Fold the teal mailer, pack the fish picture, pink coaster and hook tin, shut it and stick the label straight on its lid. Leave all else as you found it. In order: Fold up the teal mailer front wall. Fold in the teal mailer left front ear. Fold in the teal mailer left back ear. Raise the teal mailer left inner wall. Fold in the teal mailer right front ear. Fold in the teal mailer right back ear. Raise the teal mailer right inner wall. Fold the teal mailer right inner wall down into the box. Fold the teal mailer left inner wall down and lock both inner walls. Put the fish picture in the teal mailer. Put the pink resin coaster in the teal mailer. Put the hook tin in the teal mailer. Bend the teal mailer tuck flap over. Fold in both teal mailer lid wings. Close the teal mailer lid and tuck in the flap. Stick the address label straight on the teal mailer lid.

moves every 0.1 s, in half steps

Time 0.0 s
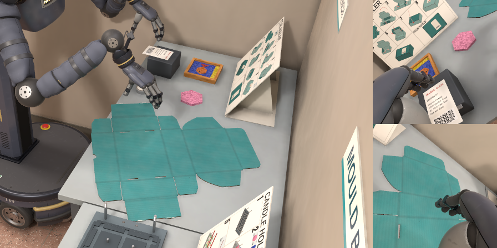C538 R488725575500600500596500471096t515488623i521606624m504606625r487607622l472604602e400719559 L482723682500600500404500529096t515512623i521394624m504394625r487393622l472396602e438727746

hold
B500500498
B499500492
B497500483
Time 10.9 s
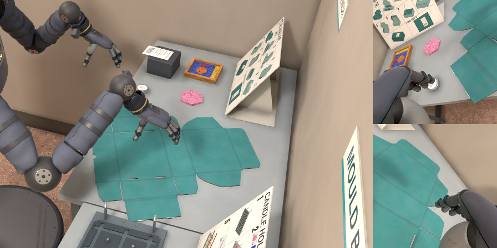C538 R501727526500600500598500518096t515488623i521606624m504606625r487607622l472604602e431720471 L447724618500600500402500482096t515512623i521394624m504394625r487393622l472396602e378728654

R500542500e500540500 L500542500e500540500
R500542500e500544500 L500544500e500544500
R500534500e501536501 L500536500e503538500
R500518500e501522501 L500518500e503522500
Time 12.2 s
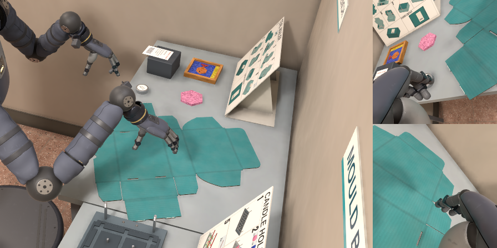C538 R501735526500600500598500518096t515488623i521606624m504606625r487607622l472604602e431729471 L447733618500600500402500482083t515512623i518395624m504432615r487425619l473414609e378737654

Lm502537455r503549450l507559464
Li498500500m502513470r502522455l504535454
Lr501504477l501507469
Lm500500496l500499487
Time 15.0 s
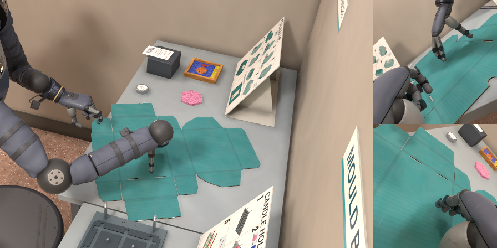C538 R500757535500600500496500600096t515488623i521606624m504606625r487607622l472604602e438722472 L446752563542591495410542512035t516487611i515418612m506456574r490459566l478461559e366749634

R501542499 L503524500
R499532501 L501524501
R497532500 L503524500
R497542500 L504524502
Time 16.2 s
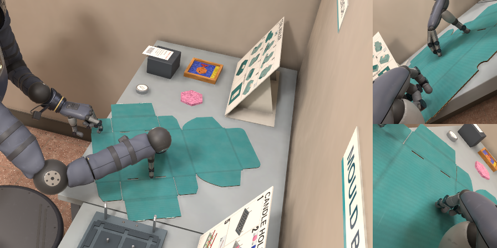C538 R501760535503600504495496600096t516486622i521606624m505605625r487607622l472604602e437724473 L446762564542590495410543512035t516487611i515418612m506456574r490459566l478461559e362749636

Rt499506502m498506502
Rt499506502m497506502 L508504500
L514506501e510500502
Rt499507502m497507501 Le511500503
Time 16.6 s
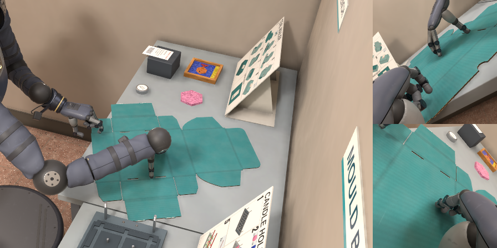C538 R500760535503600505495495600096t515487623i521606624m504605626r487607622l472604602e436724473 L447762563543590495410543512035t516487611i515418612m506456574r490459566l478461559e363749636

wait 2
Rt499507502m497507501
hold
Rm497508500 L517508504
Rt499507502 L532518506
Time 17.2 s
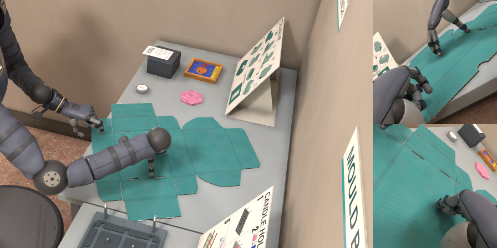C538 R500760535503600504495496600096t515487623i521606624m504605626r487607622l472604602e437724473 L447762564542590495410543512035t516487611i515418612m506456574r490459566l478461559e364749636

Rt499508502 L543518510
L546508510
L541490507500500506500
Rm496508500 L535472503499500511500
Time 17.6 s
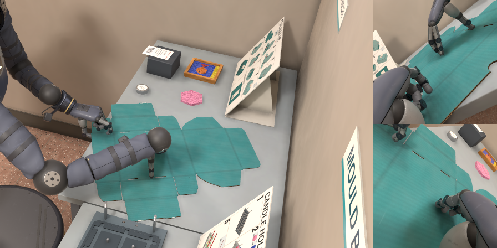C538 R500760535503600504495496600096t515487623i521606624m504606625r487607622l472604602e437724473 L454763565541591495410542512035t516487611i515418612m506456574r490459566l478461559e369749636

L532462493502500517500
L534458481503500519500e570494464
Rm496509500 L541458471503500519500t499499499
Rt499508503 L549460467502500520500
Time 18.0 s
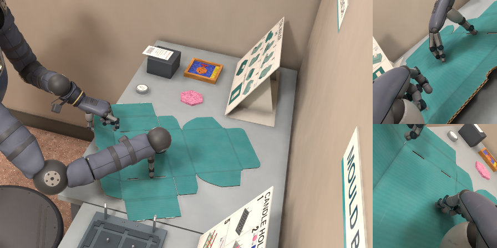C538 R500760535503600504495496600096t515487623i521606624m504606625r487607622l472604602e437724473 L460755562530595497406531513037t515489612i515418612m506456574r490459566l478461559e382748630

Rm497509500 L554464479502500517500
Rt499508502 L558466499501500510500t500497499
R499552501 L559472512500500506500t500497499
L563476516t500496498
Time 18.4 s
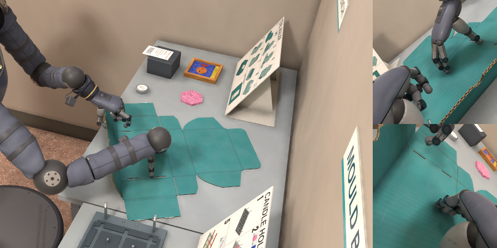C538 R501760535503600503496497600096t515488623i521606624m503607625r487607622l472604602e437724473 L469748560523597497404523513037t515489612i515418612m506456574r490459566l478461559e394744624

L563488519
Rm499508500 L559504528
L556522530
Rm500507500 L556534527
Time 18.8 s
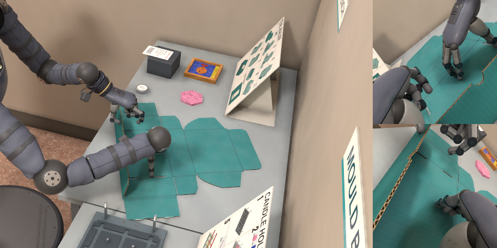C538 R501760535503600503496497600096t515489623i521606624m502608625r487607622l472604602e437724473 L479747565523597497404523513035t517487610i515418612m506456574r490459566l478461559e399741625

Rm501506500 L553544520e506494513
Rt498506501 L547550517t497499500
Rt498505501m501506500 L536544513
Rm502505500 L525532510t496499501
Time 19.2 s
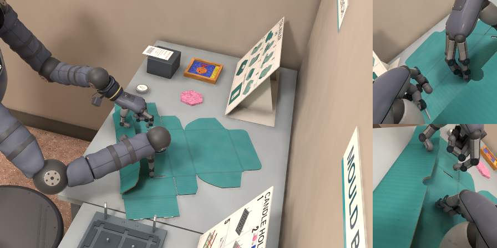C538 R500760535503600502496498600096t514489623i521606624m501609625r487607622l472604602e437724473 L486752567523597496404523513034t517487609i515418612m506456574r490459566l478461559e400740626

L510518505t495499502
Rm504503501 L490498501
R499552499t500505501m504503501 L471486491t495499503
Rm503502501 L457480482t496500502
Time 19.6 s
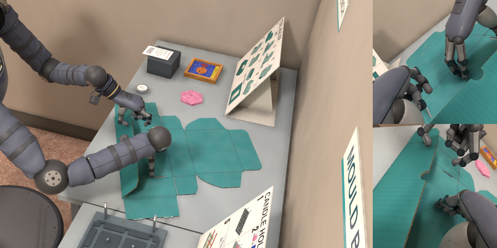C538 R501760535503600502497498600096t516488623i521606624m504609624r487607622l472604602e437724473 L483750566522597497403522513034t513486611i515418612m506456574r490459566l478461559e399741626

Rt498504500 L455484473
Rt497504500m503501502 L458494468t500500501
L461504468
Rm503500502 L463510474t502499500
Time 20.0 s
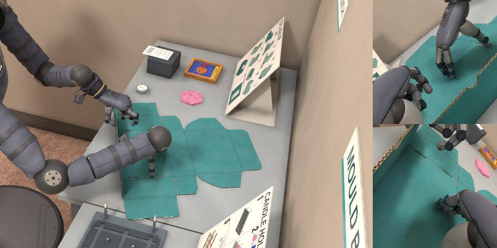C538 R501760535503600502497498600096t517488622i521606624m504609625r487607622l472604602e437724473 L473747560523597497404523513035t512487612i515418612m506456574r490459566l478461559e396743623

Rt496505501 L466510492t503500499e480508504
Rm502499502 L472506520e480504526
Rm502498502 L483504532
L496504520
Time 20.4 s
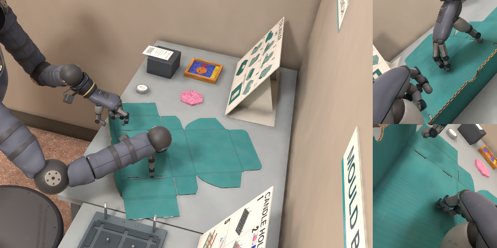C538 R501760535503600503497497600096t516488622i521606624m504609625r487607622l472604602e437724473 L465747562523597497404523513035t514487611i515418612m506456574r490459566l478461559e391745626

Rm503498502
Rt496506501m503497503
Rt495505501
hold
Rm503496503
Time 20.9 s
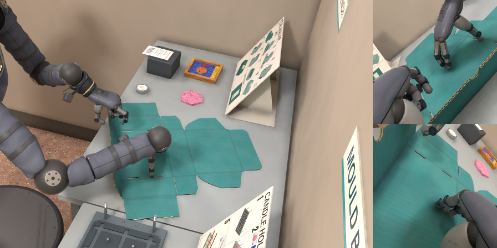C538 R501760535503600503497497600096t516487622i521606624m504608625r487607622l472604602e437724473 L465747563523597497404523513035t515487611i515418612m506456574r490459566l478461559e391745626

Rm503496502 L507506502
hold
R493552495493496507500t495506501m503496502
L507506499
Rt494506501m503495503
hold
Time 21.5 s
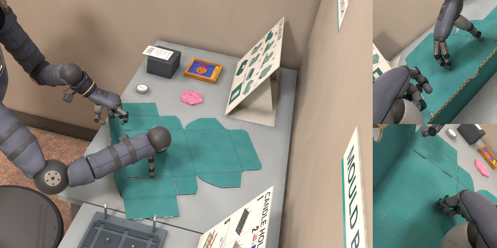C538 R501760535503600503497497600096t515487622i521606624m504608625r487607622l472604602e437724473 L465748563523597497404523513035t515487611i515418612m506456574r490459566l478461559e391745627

Rm503494503
hold
hold
R496552496m503493503
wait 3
Rm503493502
Rt494506500m503492502
hold
Rm503492503
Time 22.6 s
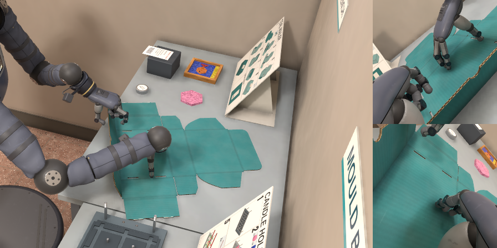C538 R501760535503600503497497600096t516487622i521606624m504608624r487607622l472604602e437724473 L465748563523597497404523513035t515487611i515418612m506456574r490459566l478461559e391745626

Rt491507501
hold
Rt492506501m503491504 L491504505500500494500
Rt493507501 L454504514497504481500
